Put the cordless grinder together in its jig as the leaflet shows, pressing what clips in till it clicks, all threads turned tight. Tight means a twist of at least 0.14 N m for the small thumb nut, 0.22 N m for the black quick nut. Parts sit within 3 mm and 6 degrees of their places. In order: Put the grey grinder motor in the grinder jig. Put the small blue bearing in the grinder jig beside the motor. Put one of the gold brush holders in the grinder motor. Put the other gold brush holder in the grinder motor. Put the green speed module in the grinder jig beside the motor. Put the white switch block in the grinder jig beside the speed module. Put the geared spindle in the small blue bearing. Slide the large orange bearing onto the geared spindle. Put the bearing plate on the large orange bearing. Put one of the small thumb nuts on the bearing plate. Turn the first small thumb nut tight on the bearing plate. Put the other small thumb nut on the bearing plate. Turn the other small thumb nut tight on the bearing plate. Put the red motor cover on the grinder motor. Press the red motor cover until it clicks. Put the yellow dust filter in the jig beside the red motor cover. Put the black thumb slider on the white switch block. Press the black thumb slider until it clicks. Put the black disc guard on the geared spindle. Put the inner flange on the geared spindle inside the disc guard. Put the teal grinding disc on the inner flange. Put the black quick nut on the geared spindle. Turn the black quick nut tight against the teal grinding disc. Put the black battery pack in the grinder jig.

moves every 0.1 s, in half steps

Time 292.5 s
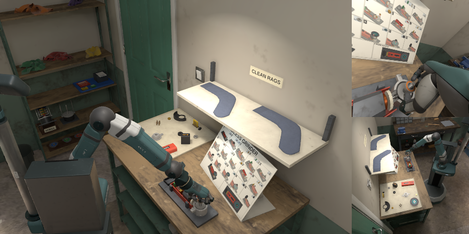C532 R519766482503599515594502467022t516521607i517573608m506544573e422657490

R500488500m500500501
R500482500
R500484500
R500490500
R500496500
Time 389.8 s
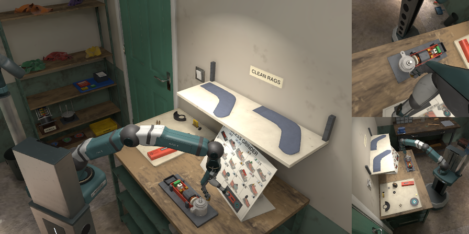C532 R536756482547581464435559548096t515488623i521605625m504603625e446689506

R475510476499616497500m500503501
R471510478499622497500m500504500
R469510486498622499500m500505500
R467510492498622499500i500502499m500505500
R467510501498622499500m500506500
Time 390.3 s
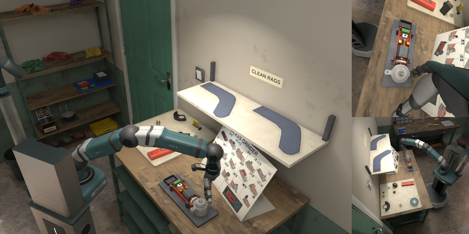C532 R526756478493580440509560579096t515488623i521606624m505604625e445688504

R465512507498622499500
R470512515500622500500m499506501
R473512521500622500500
R480512525499620502500m498507500
R482512529501620503500
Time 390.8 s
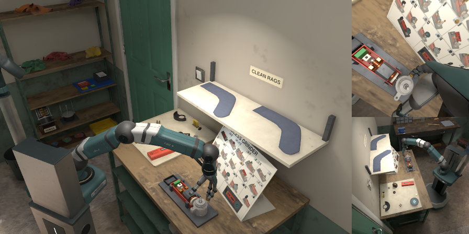C532 R518756485446580475573559533096t515488623i521606624m505603626e442683504

R490512532501618503500m498509499
R496512533501620503500i500500501m498509499
R504512533502618504500m498509499
R511512532502618504500m498510498
R517512529501616505500
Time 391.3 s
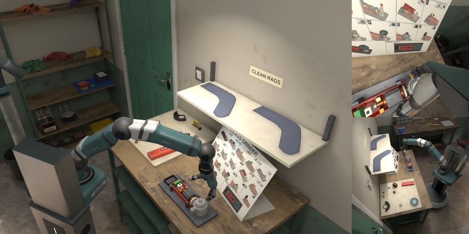C532 R520756495452581533568559455096t515488623i521605624m503604626e439679505

R522512525501618505500m499511498
R527512521502618504500
R530512516501616503500m501510499
R534514509502616504500
R536514503502616504500
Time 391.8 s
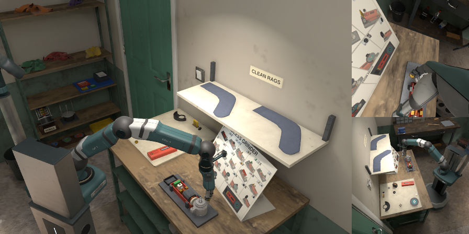C532 R529755499502580560498560420096t515488623i521605625m502607625e439679507

R535514496501618503500m502509499
R535516489501618503500m503509499
R532516482500618500500
R529516475500618500500
R522514471498618499500m502508499
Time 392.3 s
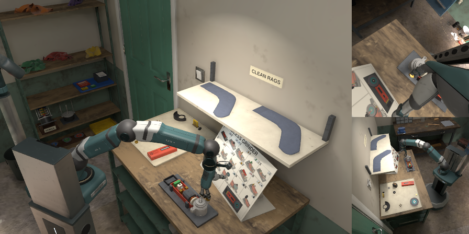C532 R538755493551580530430559460096t515488623i521605625m504607625e442683507

R517514468498612499500m502508499
R511514478499574497500
hold
R507514497m502507499
hold
hold
